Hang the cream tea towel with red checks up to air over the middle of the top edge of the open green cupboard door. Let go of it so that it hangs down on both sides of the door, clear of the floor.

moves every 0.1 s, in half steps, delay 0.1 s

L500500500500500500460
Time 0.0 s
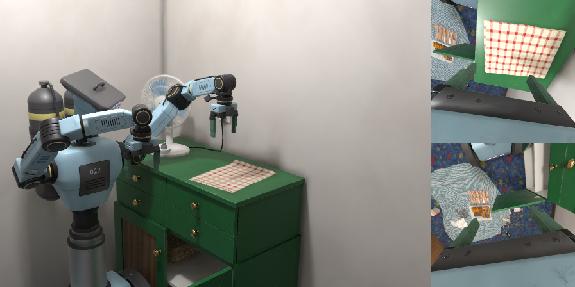C516 R436648662500600500572500569110e364609647 L510631742500600500573500569110e459601791

L501504498500500500460
L504512495500498500460
R500500500 L506528489500498500468
L509544485500496500500
L514562478500494500500e528526504
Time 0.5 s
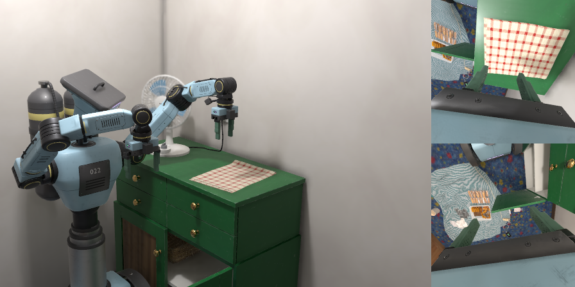C516 R436648662500600500572500569110e364609647 L511635741500600500572500570060e460602791

L516574472500494500500e532532502
L519582469500494500500
L519582469500492500500
L516576472498492499500
L514564475498494499500
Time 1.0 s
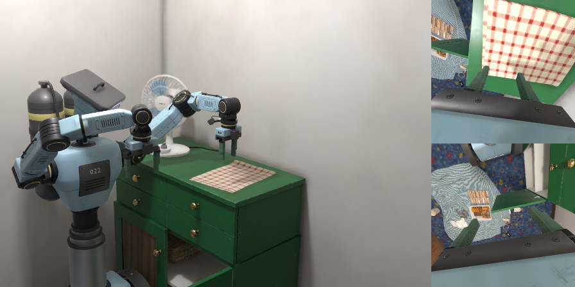C516 R436648662500600500572500569110e364609647 L515656733500600501567500574060e467608790

L511546483
L507530488500498500500
L503516492
hold
hold
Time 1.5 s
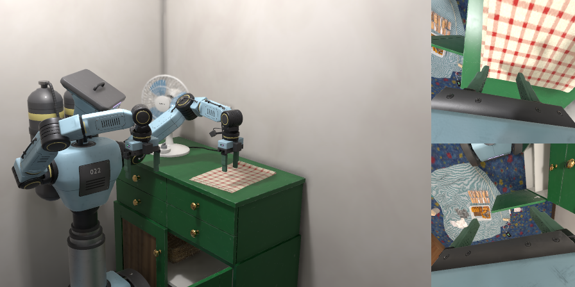C516 R436648662500600500572500569110e364609647 L517665729500600500565500576060e470611787

hold
L500502503
L502514501
L500532500
L500552500
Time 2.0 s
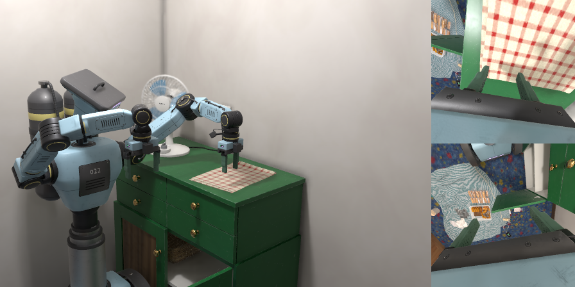C516 R436648662500600500572500569110e364609647 L518667730500600500565500576060e470611788

L500562500
L500556500
L500542500
L500528500
L500518500
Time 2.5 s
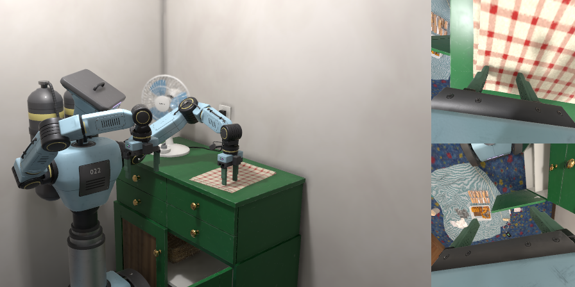C516 R436648662500600500572500569110e364609647 L518680730500600500565500576060e473616789

L500508500
hold
hold
L500506500
L500510500
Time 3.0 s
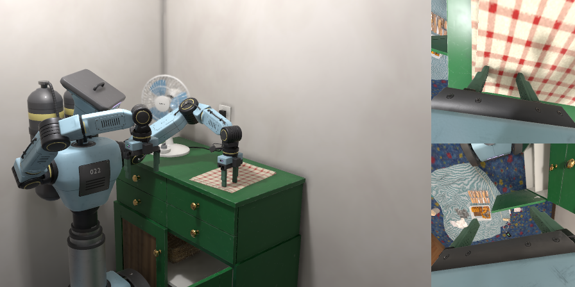C516 R436648662500600500572500569110e364609647 L517682729500600500565500576060e473616789

hold
hold
hold
L500508500502500501490
L500508500502500501490
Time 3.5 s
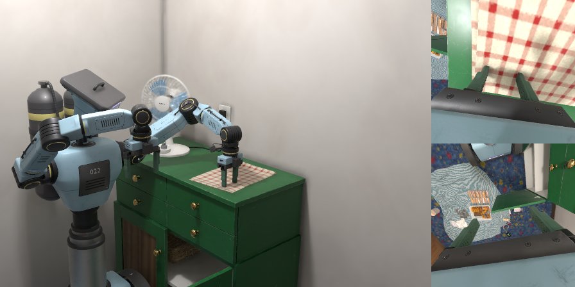C516 R436648662500600500572500569110e364609647 L517682729500600500565500576060e474617789

L500506500500500500490
L500506503501498498490
L500506503503498500490
L502504501502500501490
L502506501500500500490
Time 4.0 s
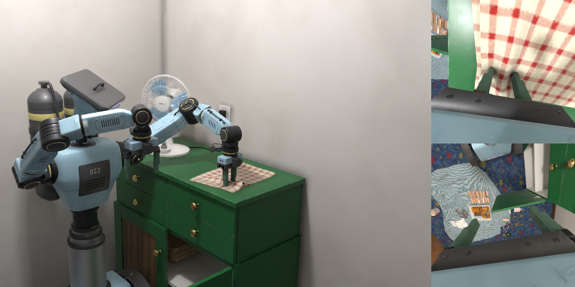C516 R436648662500600500572500569110e364609647 L517682729500600500565500576033e473616789

L502506501500500500490
L502504501503500500490
L502504501503500500490
L502504501500500500490
L500504503500500500493
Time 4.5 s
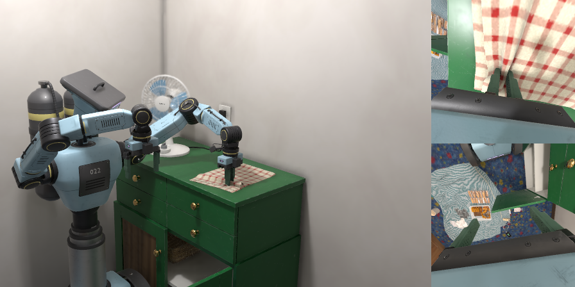C516 R436648662500600500572500569110e364609647 L517682729500600500565500576014e474616789

L500504503500500500493
L500504500500500500494
R500494500e500494500 L500500500500500500494e498490496
R500488500e500486500 L500492500502500501494e498482496
R500482500e500480500 L500484500e500478497
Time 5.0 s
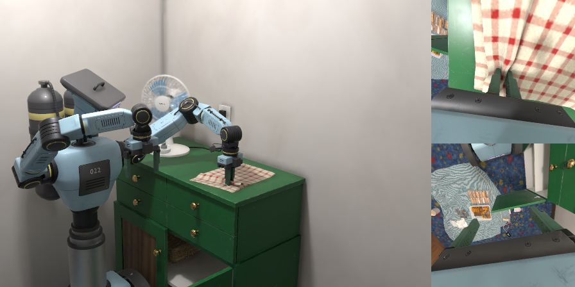C516 R436647662500600500572500569110e364609647 L517681729500600500565500576012e473616789

R500476500e500474500 L502476501e500474500
R500468500e500468500 L502468501e500468503
R500462500e500462500 L500460500e500462503
R500458500e500460500 L500456500e499458502
R500452500e502458501 L500452500e497456500
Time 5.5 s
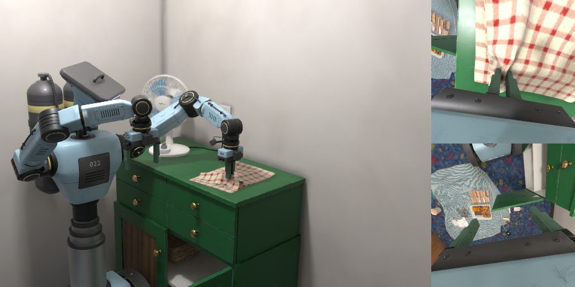C516 R436639662500600500572500569110e364601647 L518673730500600500565500576012e473608789

R500450500e502456504 L500450500e497456500
R500452500e500458503 L498452499e499456502
R500458500e500458500 L498458499e500458500
R500460500e500458500 L500458500e500458500
R500460500e500458500 L500458500e500458500
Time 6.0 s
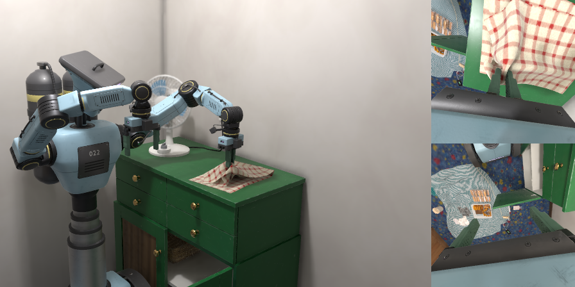C516 R436626662500600500572500569110e364589647 L517660729500600500565500576012e473596789

R500458500e500458500 L500458500e499458502
R500458500e502458501 L500458500e500458500
R500460500e500460500 L500460500e500458500
R500462500e501460498 L500462500e500460500
R500460500e500460500 L500460500e500460500
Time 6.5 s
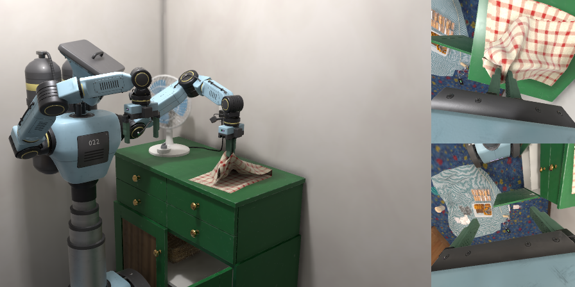C516 R436615662500600499572500569110e364578647 L517649730500600500565500576012e473585789

R500458500e500460500 L500460500e500460500
R500460500e500460500 L500460500e500460500
R500462500e500460500 L500460500e500460500
R500462500e500460500 L500460500e500460500
R500460500e500460500 L500460500e500460500
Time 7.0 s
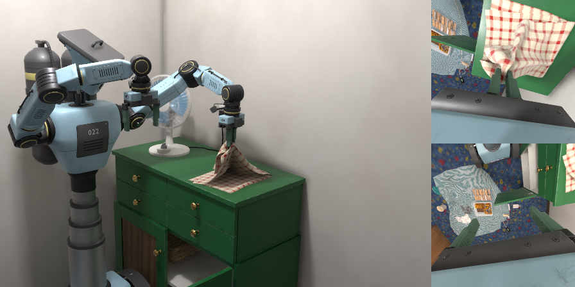C516 R436604662500600500572500569110e364567647 L517638730500600500565500576012e473574789

R500460500e500460500 L500460500e500460500
R500460500e500460500 L500460500e500460500
R500460500e500460500 L500460500e500460500
R500460500e500460500 L500460500e500460500
R500462500e500460500 L500462500e500460500
